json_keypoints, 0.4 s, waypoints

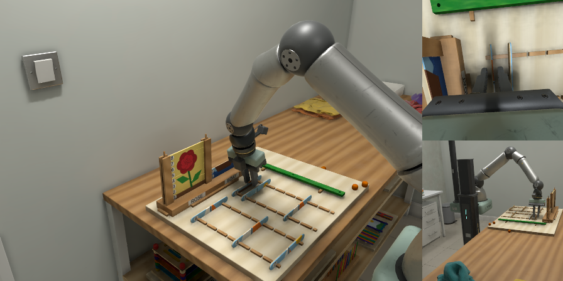R -88 -549 38, -28 0 -96, -2 100 0, 20. Base. Camera 667 26 593, -65 -64 -40, -70 72 -2
{"arm": {"points": [-54.5, -548.3, 153.1, -87.3, -568.5, 37.8, -88.1, -528.7, 37.9]}, "base": [0.0, 0.0, 0.000]}

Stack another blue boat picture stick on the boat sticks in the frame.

{"arm": {"points": [-54.4, -548.4, 153.1, -87.4, -558.6, 37.8, -87.7, -538.6, 37.9]}, "base": [-0.1, 0.0, 0.000]}
